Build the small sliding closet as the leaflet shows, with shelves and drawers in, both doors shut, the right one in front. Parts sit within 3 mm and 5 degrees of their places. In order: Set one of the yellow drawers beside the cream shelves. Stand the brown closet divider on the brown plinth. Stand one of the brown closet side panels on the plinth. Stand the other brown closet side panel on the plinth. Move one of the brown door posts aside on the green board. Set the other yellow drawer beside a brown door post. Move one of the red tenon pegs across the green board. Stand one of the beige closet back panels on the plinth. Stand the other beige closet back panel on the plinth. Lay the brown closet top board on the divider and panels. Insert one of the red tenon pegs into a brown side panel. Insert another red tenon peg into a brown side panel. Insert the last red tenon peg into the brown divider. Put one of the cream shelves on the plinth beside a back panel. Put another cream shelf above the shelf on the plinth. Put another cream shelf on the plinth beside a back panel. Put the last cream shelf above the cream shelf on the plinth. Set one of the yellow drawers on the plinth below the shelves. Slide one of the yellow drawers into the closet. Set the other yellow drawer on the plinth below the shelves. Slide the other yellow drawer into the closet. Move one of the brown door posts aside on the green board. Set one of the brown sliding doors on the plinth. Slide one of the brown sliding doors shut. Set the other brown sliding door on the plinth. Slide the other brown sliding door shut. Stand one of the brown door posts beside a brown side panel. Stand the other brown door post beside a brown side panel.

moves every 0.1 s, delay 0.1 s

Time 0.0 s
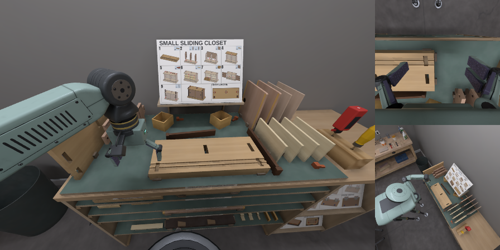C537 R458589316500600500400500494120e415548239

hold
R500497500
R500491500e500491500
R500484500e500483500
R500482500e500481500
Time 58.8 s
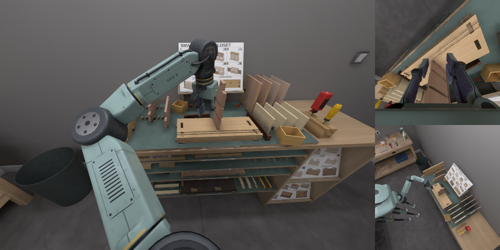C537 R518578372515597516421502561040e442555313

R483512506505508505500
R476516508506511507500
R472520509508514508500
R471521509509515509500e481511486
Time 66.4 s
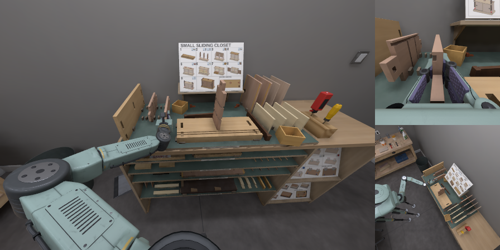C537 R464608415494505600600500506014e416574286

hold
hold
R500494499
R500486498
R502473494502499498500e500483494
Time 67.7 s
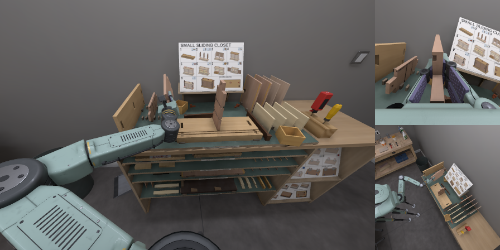C537 R475565398483486598592461510014e415567281

R515449479511497485500
R515449478511497485500
R514450478511496485500
R514451480511496485500
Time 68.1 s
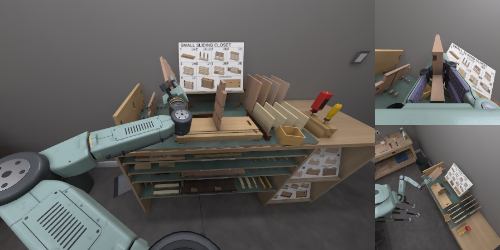C537 R480546390475478594582443508014e418565286

R513454481511497486500
R510466486508498490500e510492514
R506479491505499494500
R503489496503499497500
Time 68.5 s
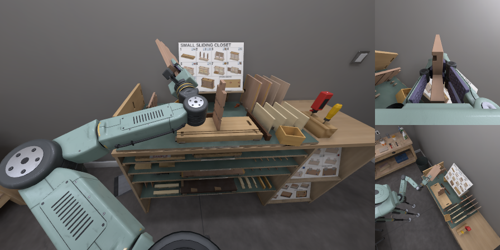C537 R484532384468472591572430504014e422562292

hold
R500499500501500500500
hold
B501500500
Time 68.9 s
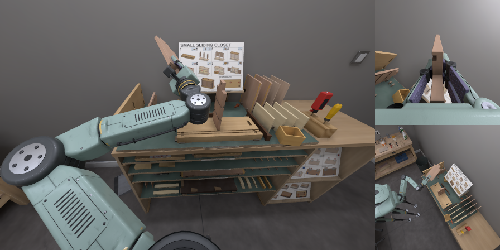C537 R484531384468472590571430503014e422562293

B507496500
B519488500
B532480500
B543473500
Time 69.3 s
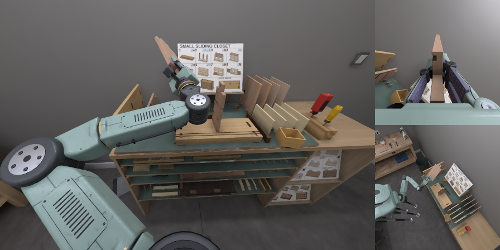C537 R484531384468472590571430503014e421562290

B548470500
B549469500
B547470500
R500500501501500500500 B539475500
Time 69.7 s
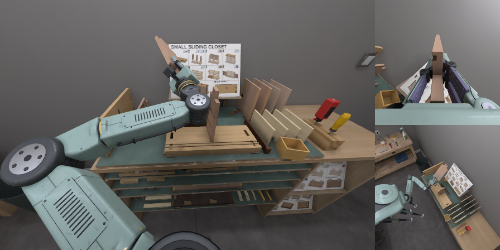C537 R484531384468472590571430504014e421562290

B527483500
R499498497 B514491500
R499498497
hold
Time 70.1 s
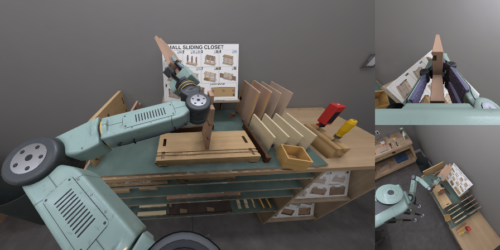C537 R484531384467471590571429503014e422562293

hold
hold
hold
hold
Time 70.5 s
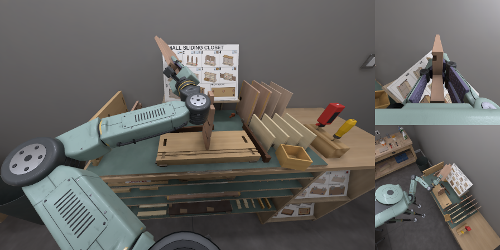C537 R484531384468471590571429503014e422562293

hold
R504499499499502500500
R509499497497504500500
R516498494493508500500
R523497492491511501500
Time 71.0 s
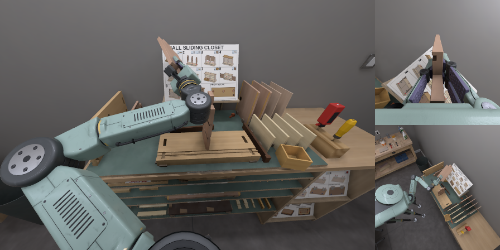C537 R489530382475479595571429503014e422561292

R526496490489513501500
R529496490488514501500
R530496490488514500500
R530496490489514500500
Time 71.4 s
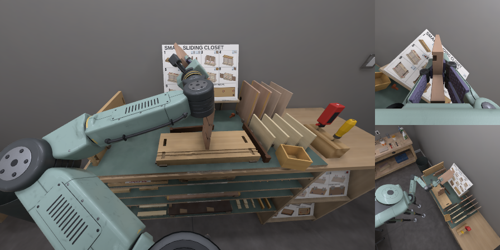C537 R500529379493495600572430502014e422559291

R529496490489514500500
R528496489488514500500
R529496489488514500500
R529497489488514500500
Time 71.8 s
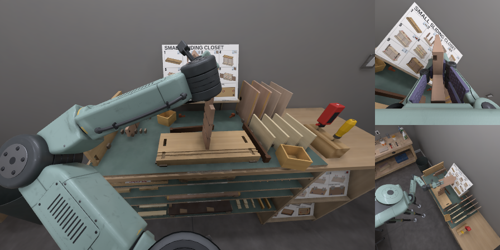C537 R512528374513513598572431500014e424556293

R529498490488514501500
R528500490488513501500
R526505491488513501500e509496510
R524510491488513501500e508500510
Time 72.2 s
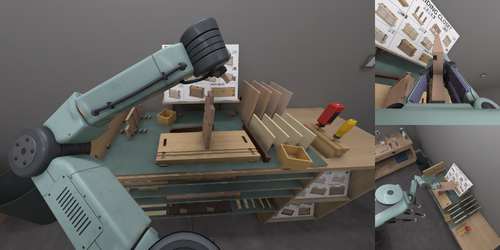C537 R525529369534534588573432498014e428554297

R522516492487513501500e507504512
R520521493487513502500
R518525494487512503500
R517527495487511504500
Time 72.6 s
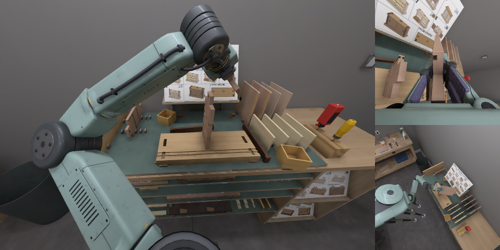C537 R533537367546549574575434498014e431556303

R517525497486510505500
R518522499486508506500
R520519500487507508500
R521516502487506509500e527484516
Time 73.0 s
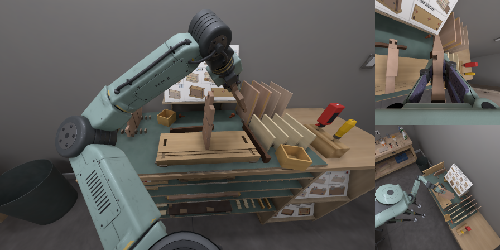C537 R542548366548570553582443502014e439556310

R522512504487504511500
R522509504488503512500e540485521
R523508504488503512500e546491525
R523508506488503512500
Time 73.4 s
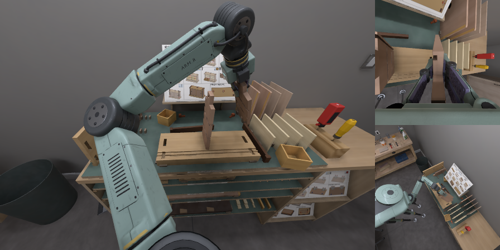C537 R551552368537586535591459507014e455549319

R523508506487503513500
R523508505488503513500
R523507505488503512500
R523507506487503512500
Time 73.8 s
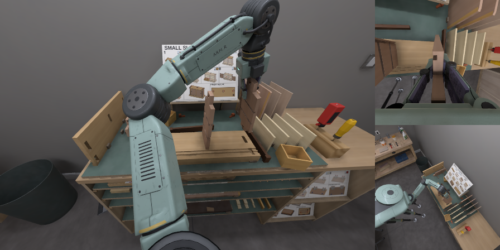C537 R560555370522596518597476508014e477543325

R523507506488503513500
R522508505489503513500e562493501
R520508504490502511500e555491494
R515508503492502508500e543488489
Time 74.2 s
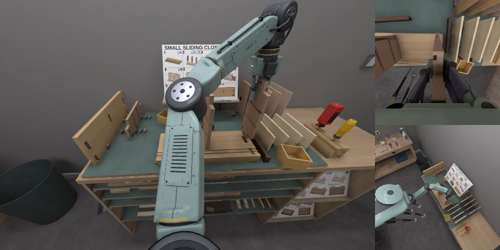C537 R570560373503600497600498507014e503541325

R507506502e521491493
R502504501500500501500e504496498
Re498499501
hold
